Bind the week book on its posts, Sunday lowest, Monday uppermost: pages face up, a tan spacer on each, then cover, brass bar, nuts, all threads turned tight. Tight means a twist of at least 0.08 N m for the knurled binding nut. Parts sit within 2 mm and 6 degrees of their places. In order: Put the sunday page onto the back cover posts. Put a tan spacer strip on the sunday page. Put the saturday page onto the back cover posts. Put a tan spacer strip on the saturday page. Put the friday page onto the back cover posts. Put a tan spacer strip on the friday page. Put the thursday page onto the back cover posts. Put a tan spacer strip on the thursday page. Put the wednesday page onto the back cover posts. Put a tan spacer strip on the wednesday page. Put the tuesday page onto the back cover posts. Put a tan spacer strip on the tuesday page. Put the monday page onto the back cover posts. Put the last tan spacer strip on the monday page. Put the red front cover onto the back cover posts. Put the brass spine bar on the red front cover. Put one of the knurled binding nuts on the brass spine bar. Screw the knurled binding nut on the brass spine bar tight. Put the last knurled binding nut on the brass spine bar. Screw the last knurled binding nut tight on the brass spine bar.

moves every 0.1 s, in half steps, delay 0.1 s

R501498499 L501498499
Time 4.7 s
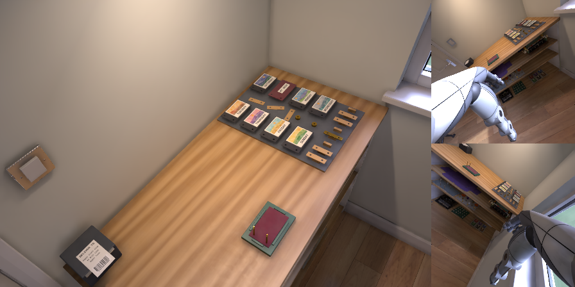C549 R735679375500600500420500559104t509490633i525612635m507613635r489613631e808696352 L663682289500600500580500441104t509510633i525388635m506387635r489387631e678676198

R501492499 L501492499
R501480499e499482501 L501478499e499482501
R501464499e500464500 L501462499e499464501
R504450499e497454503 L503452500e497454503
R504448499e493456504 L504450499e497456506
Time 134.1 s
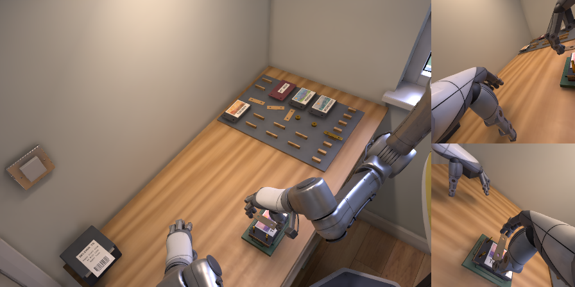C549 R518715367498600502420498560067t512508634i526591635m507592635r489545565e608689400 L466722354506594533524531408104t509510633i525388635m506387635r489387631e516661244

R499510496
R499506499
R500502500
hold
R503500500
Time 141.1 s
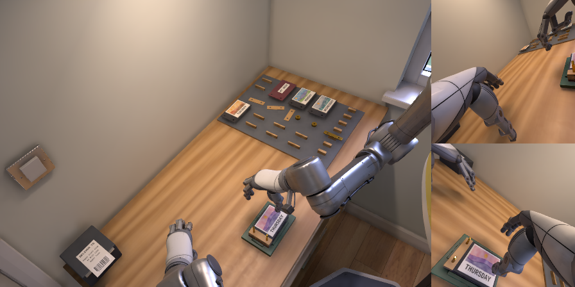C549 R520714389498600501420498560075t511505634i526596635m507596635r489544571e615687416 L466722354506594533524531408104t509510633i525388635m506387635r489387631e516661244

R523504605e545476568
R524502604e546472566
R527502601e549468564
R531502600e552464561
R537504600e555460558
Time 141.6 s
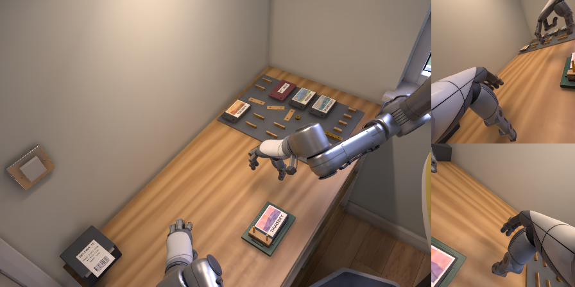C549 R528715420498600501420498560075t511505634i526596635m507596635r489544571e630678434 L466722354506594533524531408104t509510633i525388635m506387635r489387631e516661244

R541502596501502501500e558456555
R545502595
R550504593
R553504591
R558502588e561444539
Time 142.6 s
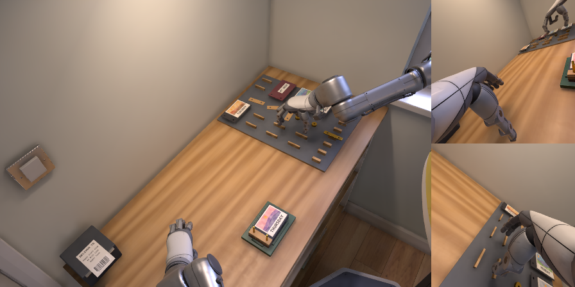C549 R556718466498600501421498561075t511505634i526596635m507596635r489544571e665648454 L466722355506594533524531408104t509510633i525388635m506387635r489387631e516661244

R573502574
R573502574
R573502574500502500500
R573502574
R572502573
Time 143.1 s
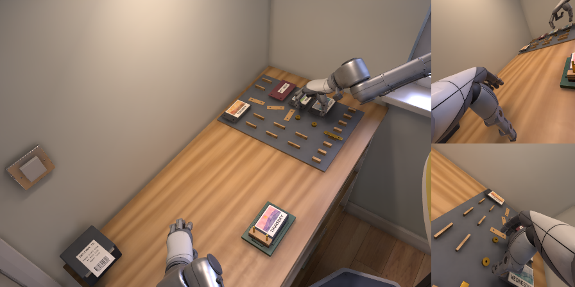C549 R576719487498600501421498561075t511505634i526596635m507596635r489544571e677633455 L467722355506594533524531408104t509510633i525388635m506387635r489387631e516661245

R569502570
R558506558
R544508544
R528512526
R514514512
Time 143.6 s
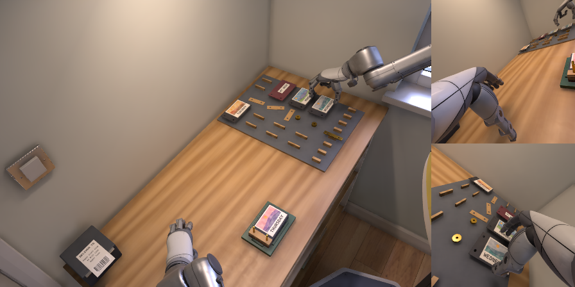C549 R590722502498600501421498561075t511505634i526596635m507596635r489544571e680626456 L467722355506594533524531408104t509510633i525388635m506387635r489387631e516661245

R506508503
hold
hold
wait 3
R500498494
hold
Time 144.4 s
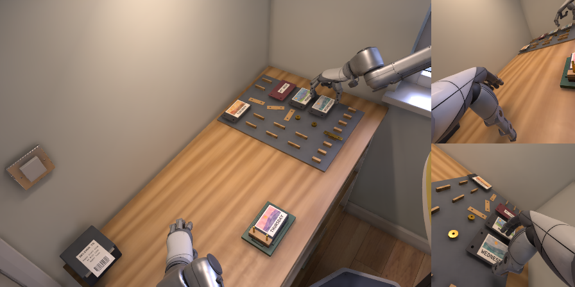C549 R590723502498600501421498561075t511505634i526596635m507596635r489544571e680627456 L466722355506594533524531408104t509510633i525388635m506387635r489387631e516661245

hold
hold
R501506499
R503516497
R503524497
R503524497
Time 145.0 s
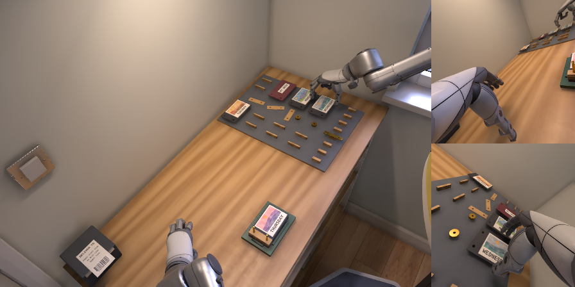C549 R590725502498600501421498561075t511505634i526596635m507596635r489544571e679630455 L466722355506594533524531408104t509510633i525388635m506387635r489387631e516661245

R501520499
R500514497
R500510497
R503506497
hold
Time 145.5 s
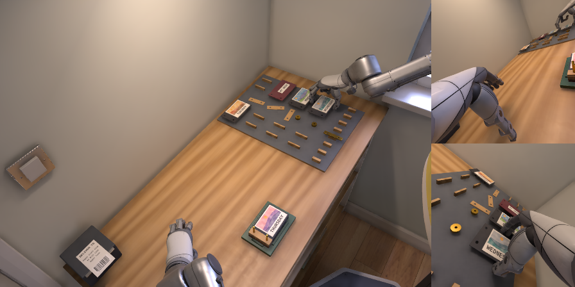C549 R590730502498600501421498561075t511505634i526596635m507596635r489544571e678634453 L466722355506594533524531408104t509510633i525388635m506387635r489387631e516661245

R504498496
R506498495
R504498493
R503498494
hold
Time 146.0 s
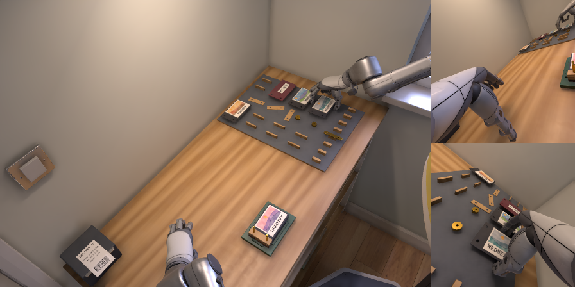C549 R591731501498600501421498561075t511505634i526596635m507596635r489544571e679634453 L467722355506594533524531408104t509510633i525388635m506387635r489387631e516661245

R501496499
R500496500e494494508
R500500500
hold
R500500497
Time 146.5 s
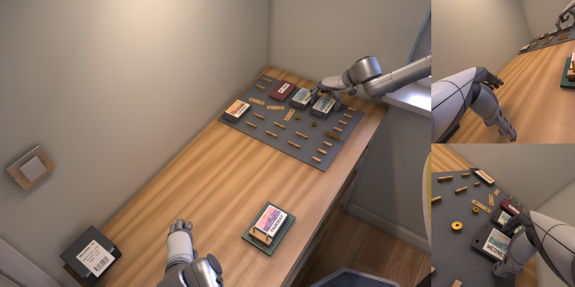C549 R591731502498600501421498561075t511505634i526596635m507596635r489544571e679634453 L466722355506594533524531408104t509510633i525388635m506387635r489387631e516661245

hold
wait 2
Rt501504500i500497500m500496500
Rt501506500i500495500m500495500
Rm500495500
Rt501505500i500495500m500495500
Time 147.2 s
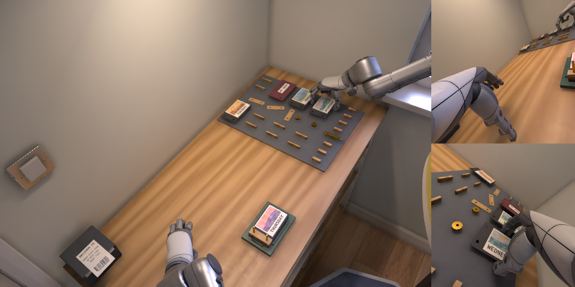C549 R591731502498600501421498561068t512508634i526593635m507593635r489544571e679634453 L466722355506594533524531408104t509510633i525388635m506387635r489387631e516661245

Rt500503500i500499500m500499500
Rt500508500i500498500m500498500r500500498
Rt500508500r500500497
Rt500508500i500497500m500496500r500500497
Rt500507500r500500497
Rt500507500r500500497
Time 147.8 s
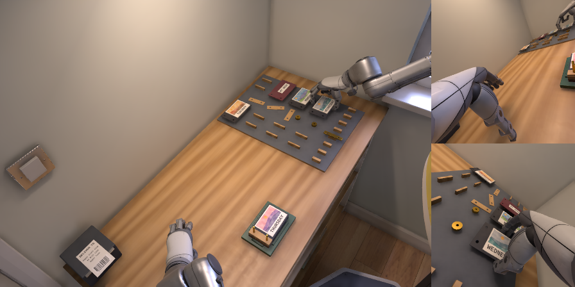C549 R591731502498600501421498561066t512510634i526592635m507592635r489544567e679634453 L466722355506594533524531408104t509510633i525388635m506387635r489387631e516661245

hold
R501492499t500507500i499496500r500501497
R501484499
R500474497
R499466496
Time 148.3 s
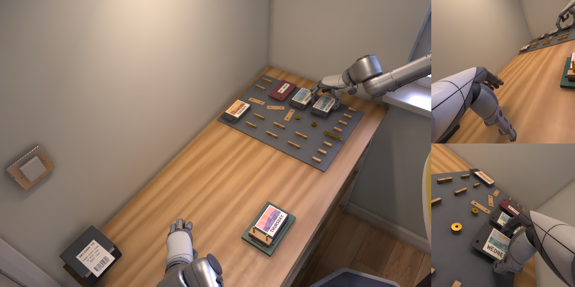C549 R591728502498600501421498562066t512509634i525592635m507592635r489545564e679632454 L466722355506594533524531408104t509510633i525388635m506387635r489387631e516661245

R493456490
R482446475
R466452458
R449470438
R436484426
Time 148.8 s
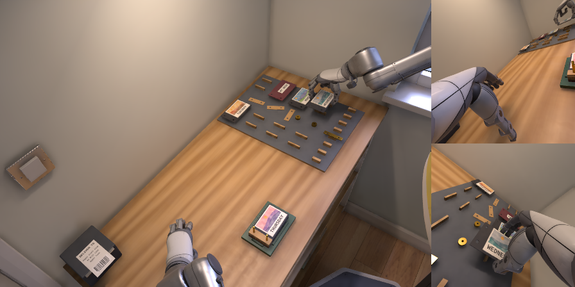C549 R584717493498600501421498561066t512509634i525592635m507592635r489545564e680627455 L467722354506594533524531408104t509510633i525388635m506387635r489387631e516661245

R430490420e469542502
R429492419500498500500e462546503
R430494417e459554500
R430494417e453560497
R432492419e448560494
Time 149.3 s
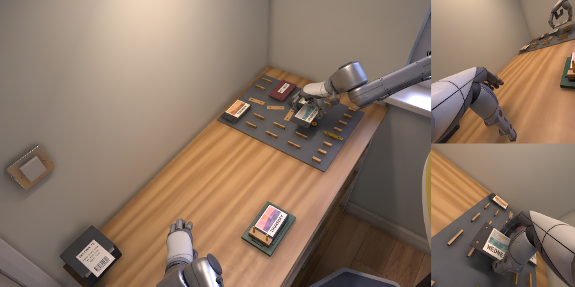C549 R564716472498600501421498561066t512509634i525592635m507592635r489545564e671642455 L466722355506594533524531408104t509510633i525388635m506387635r489387631e516661245

R432492419e442562491
R430494417e435566487
R433494415e431566483
R437492413t500508500i500497500r500501499e430564478
R443494411500498500500t500508500e430562473
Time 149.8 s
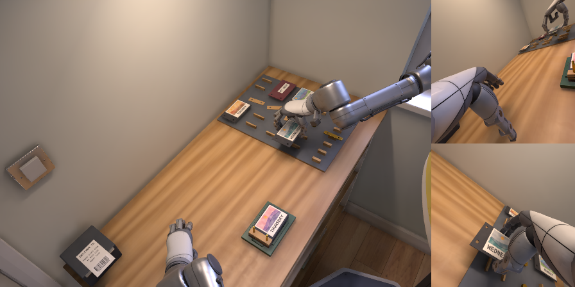C549 R546715450498600502421498561066t512509634i525592635m507592635r489545563e654659450 L466722355506594533524531408104t509510633i525388635m506387635r489387631e516661245

R446494408t500507500m499496499e430560467
R450492404t500507500e429556460
R457492403t500507500e432554454
R463494400t500508500e436550450
R470496399t500508500m500497500e441548446
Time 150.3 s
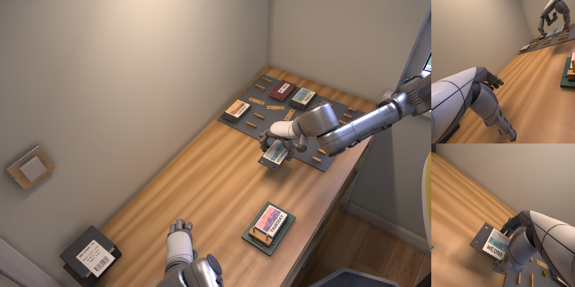C549 R532713424498600502420497561066t512509634i526592635m506592635r489546563e636674439 L466722354506594533524531408104t509510633i525388635m506387635r489387631e516661244

R479494396t500508500e446544440
R487494394t500507500e452540438
R493494394499498499500t499507500e458534435
R497496395t499507500e461530432
R496496402t499507500e464526435
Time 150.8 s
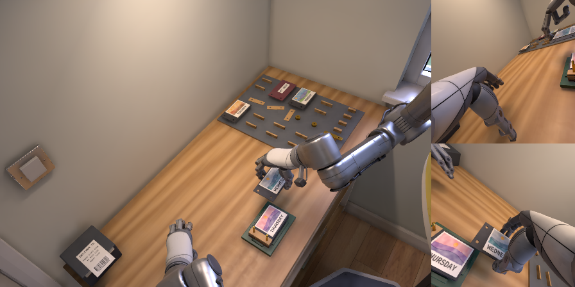C549 R529712395498600502420498560066t512509634i526592635m507592635r489546563e624685421 L466722354506594533524531408104t509510633i525388635m506387635r489387631e516661244

R495500411t499507500e466522441
R495508431t499507500e473516454
R494516453t499507500e481510468
R494520473t499507499
R495518486t499507499
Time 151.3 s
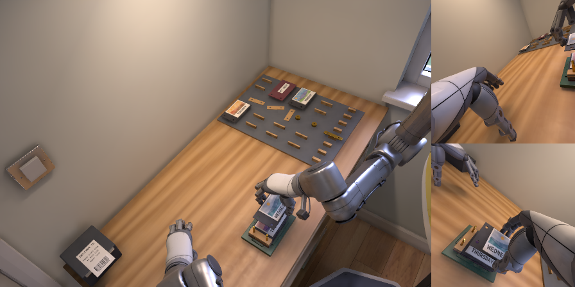C549 R526716378499600502420498560066t512509634i526592635m507592635r489546563e618688410 L466722354506594533524531408104t509510633i525388635m506387635r489387631e516661244

R497512491t499507500
R499508496t499507500
R500504497t499507500
Rt499507500
R503500500t499507500
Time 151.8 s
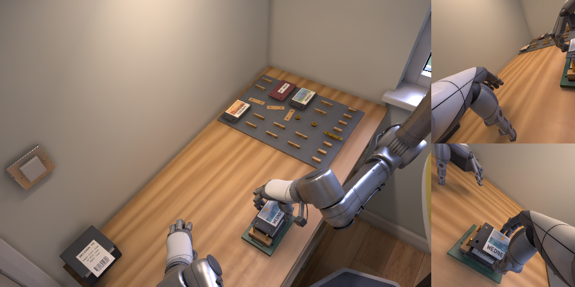C549 R526718377499600501420498560066t512509634i526592635m507592635r489546563e618689408 L466722354506594533524531408104t509510633i525388635m506387635r489387631e516661244

Rt499507500
Rt499507500
Rt499507499
Rt499507499
R503500503t498507500
Rt498507500
Rt498507500m501496499
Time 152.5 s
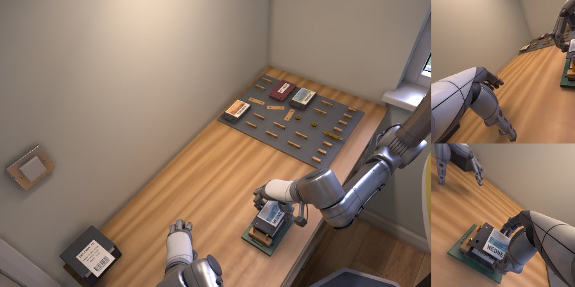C549 R526718377499600501420498560066t512509634i526592635m507592635r489546563e618689409 L466722354506594533524531408104t509510633i525388635m506387635r489387631e516661244

Rt498507500
Rt498507500
Rt498508500
R500496497t498508500
R496496493t498508499
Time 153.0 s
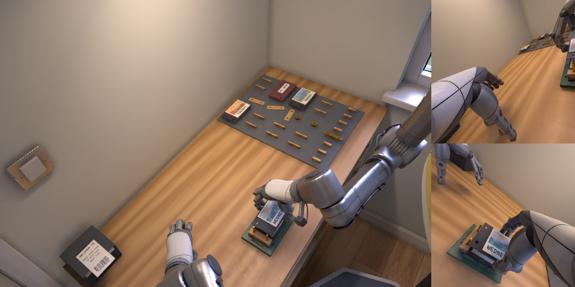C549 R526718377499600501420498560066t512509634i526592635m508592635r489546563e618689409 L466722354506594533524531408104t509510633i525388635m506387635r489387631e516661244

R493498490501502501500t498508499
R493502490t498507499
R496502493t498507500
R499502496t498507500
R500504497t498508500m499497500
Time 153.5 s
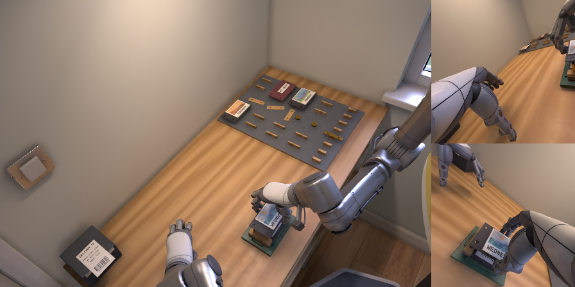C549 R524718375498600502421497561066t512509634i526592635m508592635r489546563e616689406 L466722354506594533524531408104t509510633i525388635m506387635r489387631e516661244

R501504499t498508500
R501502499t498508500
Rt498507500m500496500
R501500501t498507500
R504500504t498507500
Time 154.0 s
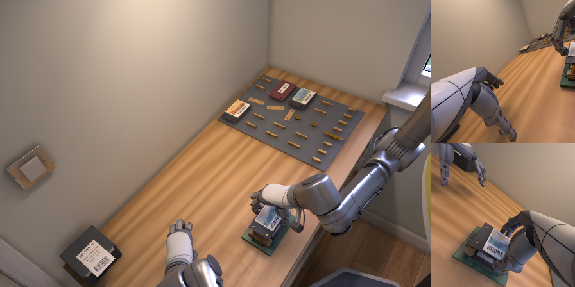C549 R523719374498600502421497561066t512509634i526592635m507592635r489546563e616689406 L466722354506594533524531408104t509510633i525388635m506387635r489387631e516661244

R506500503t498508499
R506500500t498508499
R504500499t498507499
R501502499t498507500
R500502500t498507500
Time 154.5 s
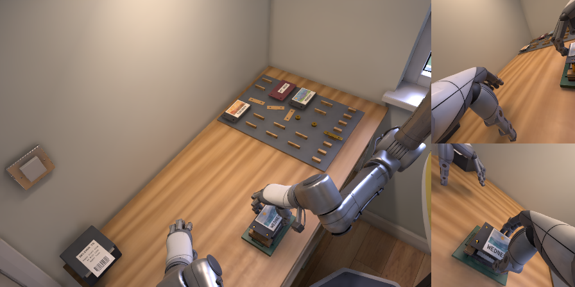C549 R524720375498600502421497561066t512509634i526592635m507592635r489546563e617689406 L466722354506594533524531408104t509510633i525388635m506387635r489387631e516661244

Rt498507500
Rt498508499
Rt498508499
Rt498507499
R501500499t498507500
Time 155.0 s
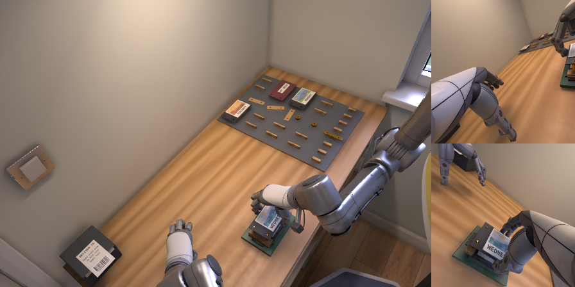C549 R524720375498600502421497561066t512509633i526592635m507592635r489546563e617689406 L466722354506594533524531408104t509510633i525388635m506387635r489387631e516661244

Rt498507500
R501500501t498507500
R501500504t498508500
R504502502t498508500
Rt498507500
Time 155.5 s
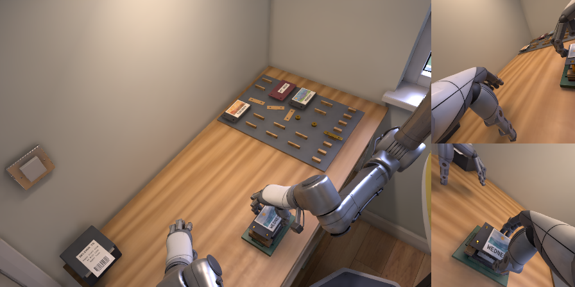C549 R524720375498600502421497561066t512509634i526592635m507592635r489546563e617689406 L466722354506594533524531408104t509510633i525388635m506387635r489387631e516661244

Rt498507500
R500500500t498507499
R500502500t498508499i500497500
R501502501t498507499
R504502502t498507500
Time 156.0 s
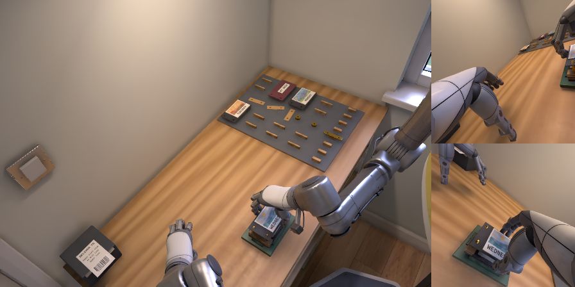C549 R523721375498600502421497561066t512509633i526592635m507592635r489546563e617689406 L466722354506594533524531408104t509510633i525388635m506387635r489387631e516661244

R504502502t498507500
R503502500t498507500
R501504499t498508500
R500510500t498508500
R501514501t498507500e498498507
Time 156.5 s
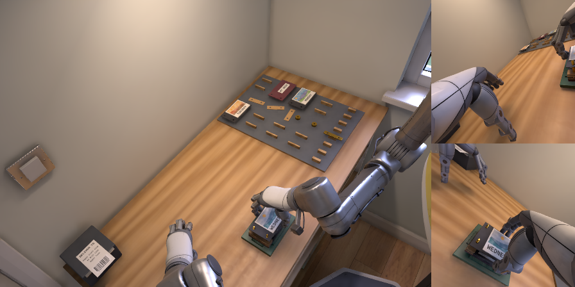C549 R523723375498600502420497561066t512509634i526592635m507592635r489546563e617689406 L466722354506594533524531408104t509510633i525388635m506387635r489387631e516661244

R504514502t498507500e498498507
R503514500t498507499e500498503
R501512501t498508499
R501508501t498507499
Rt498507500
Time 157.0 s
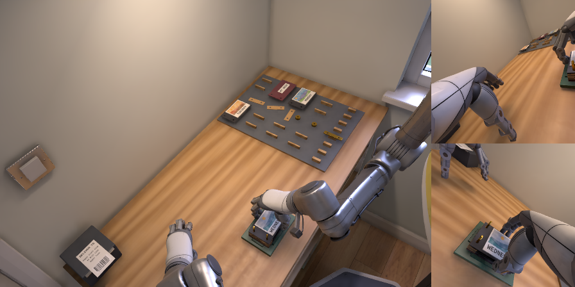C549 R524727375498600502421497561066t512509633i526592635m507592635r489546563e618689407 L466722354506594533524531408104t509510633i525388635m506387635r489387631e516661244

Rt498507500
Rt498507500
Rt498508500
Rt498506500i500498500m500497499
R503498500t499502500i500499500m500499500
R503496500t500499500i500501500m500501500
R503494500
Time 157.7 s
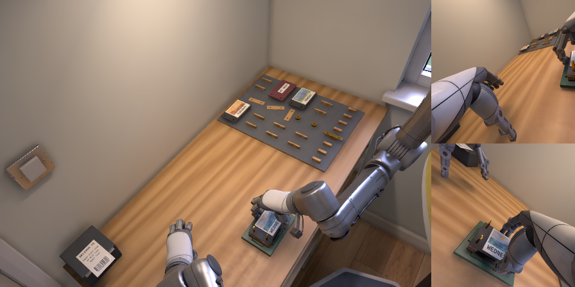C549 R524726375498600502421497561068t512508634i526592635m507593635r489546563e618689407 L466722354506594533524531408104t509510633i525388635m506387635r489387631e516661244

R501494501t500499500i500501500m500501500
R501490501t500499500i500501500m500501500
R503486500t500497500i500503500m500503500
R503480500i500503500m500503500r500499501
R503474500r500499505
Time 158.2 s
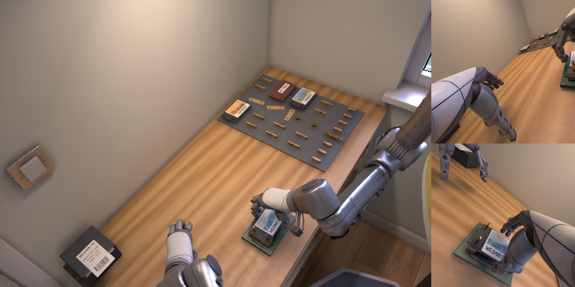C549 R524723375498600502421497561074t511506634i526595636m507596635r489545563e617689407 L466722354506594533524531408104t509510633i525388635m506387635r489387631e516661244

R501462499r500499506
R501454499r500499506e483500500
R503456500e482500501
R503464500r500499502e486500500
R501478501
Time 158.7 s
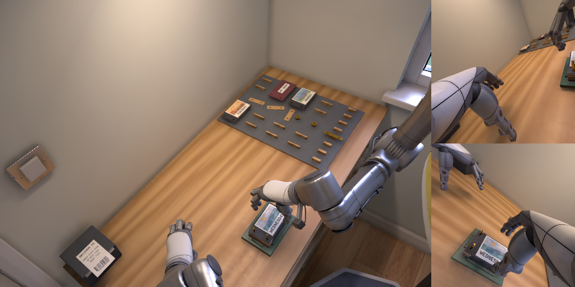C549 R524713375498600502421497561075t511505634i526596635m507596635r489544570e615689406 L466722354506594533524531408104t509510633i525388635m506387635r489387631e516661244

hold
Rr500500501
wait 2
Rt500499500i499503500m499495499
Rt499494501i496508501m498476490
Rt498489500i493512500m499456467
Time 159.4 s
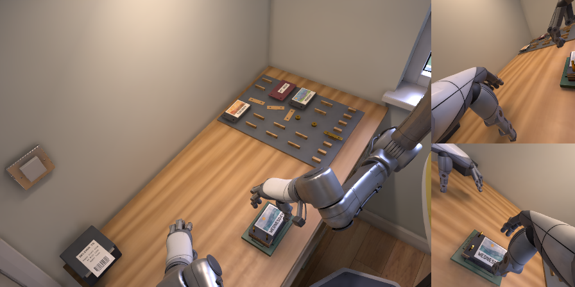C549 R524712375498600502421497561074t511503634i524600636m506587633r489543572e614689406 L466722354506594533524531408104t509510633i525388635m506387635r489387631e516661244

Rt498488499i493512498m500460452
Rt499491499i495507498m502479459
Ri497503499
hold
Rm500500498
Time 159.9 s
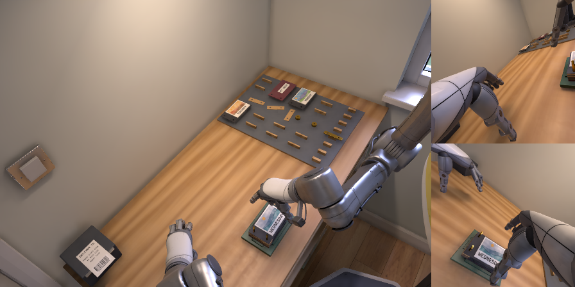C549 R524712375498600502421497561074t509489633i516612634m507547581r489543572e614689406 L466722354506594533524531408104t509510633i525388635m506387635r489387631e516661244

R503500503t500502501i500498501
R502500523t501505501i500495501
R503502547t501508501i500492501
R502504572500498500500t502510500i500491500
R503504591i500491500e524482566
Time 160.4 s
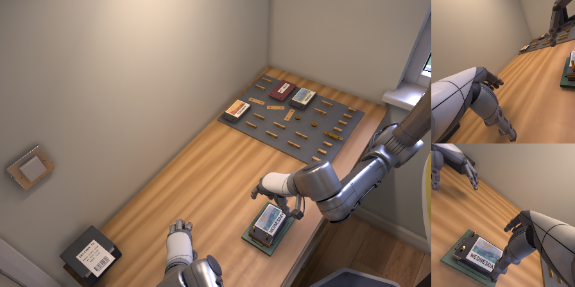C549 R524713384498600502420498560061t510498635i516603636m507547580r489543572e617688412 L466722354506594533524531408104t509510633i525388635m506387635r489387631e516661244

R506504602500498500500i500491499e528476576
R505506608t501502499i500492498e530470576
R504506609499498501500t501506499i500495497e530466573
R503506610500498500500i500497496e531464570
R503506610500498500500t501505498e528462567
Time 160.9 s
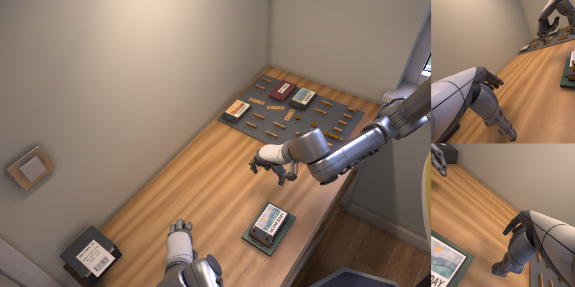C549 R524715413499600501419498559046t512507633i517591632m507547580r489543572e626679432 L466722354506594533524531408104t509510633i525388635m506387635r489387631e516661244

R503506608500498500500t501505498i500498500e527460563
R504506609t500510499i500492500m500500498r500500498
R504506609500498500500t501501498i499500500m500499500r501500500
R503506608t500502500i500497499r501500500
R503504608501498501500t500506500i501494499m500500497r500501497e514456550
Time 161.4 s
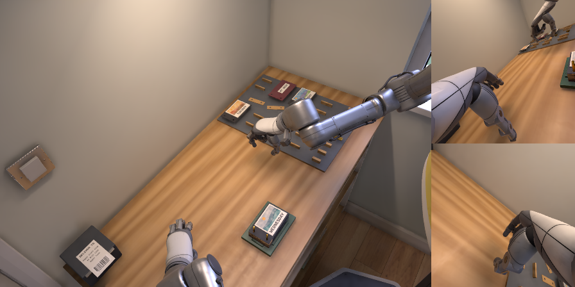C549 R524717443500600500418500557037t513513631i516587631m507547580r490543571e633668447 L466722354506594533524531408104t509510633i525388635m506387635r489387631e516661244

R503504608501498501500t500498499i500503500m500501500r499500500e511454550
R504504609500498500500m500500501r500500501
R504506609500498500500
R503506608m500500501
R501504606501498501500
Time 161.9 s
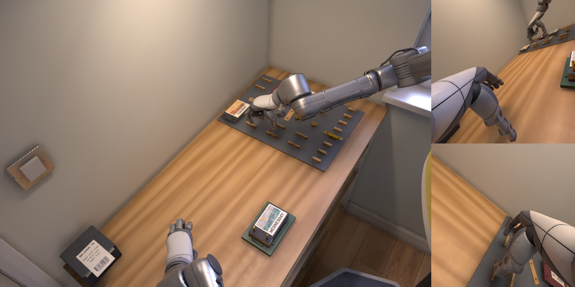C549 R525720476500600500416500555040t513512630i516590631m507547580r490544571e635657459 L466722355506594533524531408104t509510633i525388635m506387635r489387631e516661244

R503502608501498501500
R504504609500498500500
R504506606500498500500e474462530
R503504605e467464529
R501504600503498500500
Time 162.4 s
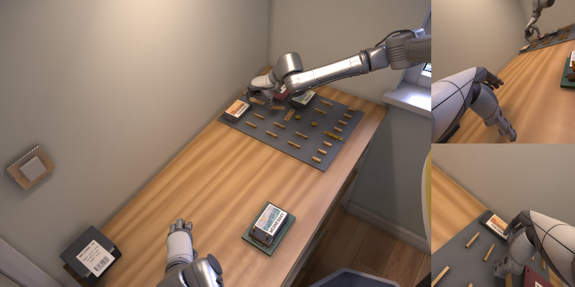C549 R525722503500600499415500553041t513512630i516590631m507547580r490544571e629646467 L466722355506594533524531408104t509510633i525388635m506387635r489387631e516661244

R502504584
R502506567
R503512541
R502514520
R501510504
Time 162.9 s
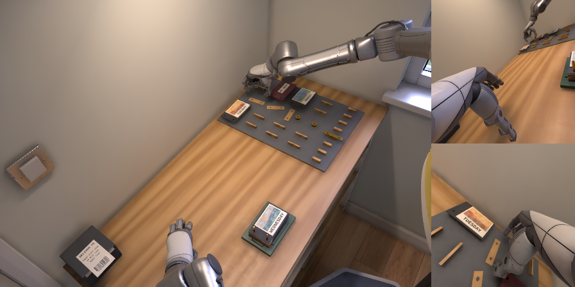C549 R525725519500600500415500553041t513512630i516590631m507547580r490544571e622643470 L466722355506594533524531408104t509510633i525388635m506387635r489387631e516661244

hold
R502498496500498500500
R502496496
hold
hold
hold
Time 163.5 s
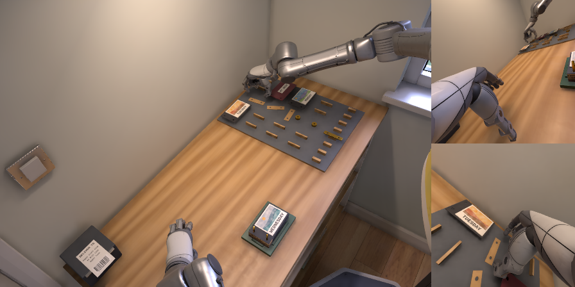C549 R525726519500600500415500552041t513512630i516590631m507547580r490544571e622643470 L466722355506594533524531408104t509510633i525388635m506387635r489387631e516661244

R500496494
hold
hold
hold
R502508496
R502518496
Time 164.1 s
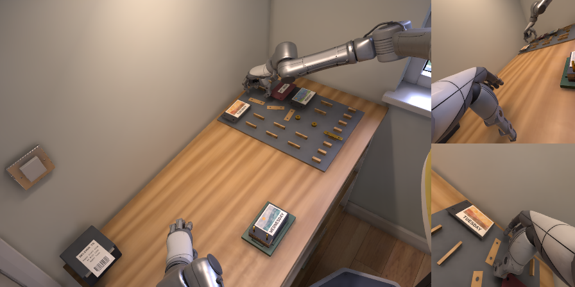C549 R525726519500600500415500552041t513512630i516590631m507547580r490544571e621644470 L466722355506594533524531408104t509510633i525388635m506387635r489387631e516661244

R500526497
R501526499
R503522497
R502516496
R501508499
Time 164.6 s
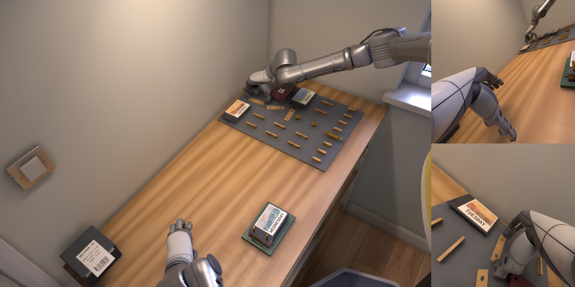C549 R525733519500600500414500552041t513512630i516590631m507547580r490544571e619647467 L466722355506594533524531408104t509510633i525388635m506387635r489387631e516661244

R501504499
hold
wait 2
Rt501503497i500496497
Rt501505495i500495495
Ri500495495
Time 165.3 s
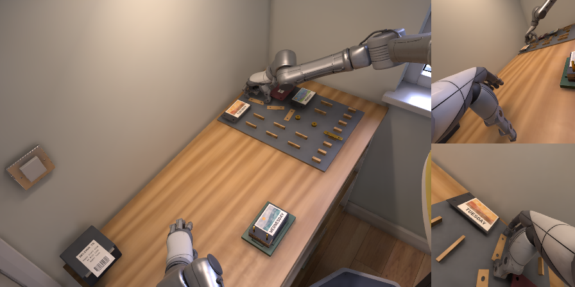C549 R525734519500600500415500552038t513513628i516588629m507547580r490544571e618648467 L466722355506594533524531408104t509510633i525388635m506387635r489387631e516661244

Rt501503497i500497497
Rt500502502i501495501m500500499
Rt500505502i501492501m500500496r500500497
Rt500506502
Rt501507499i501493499m500500497r500500497
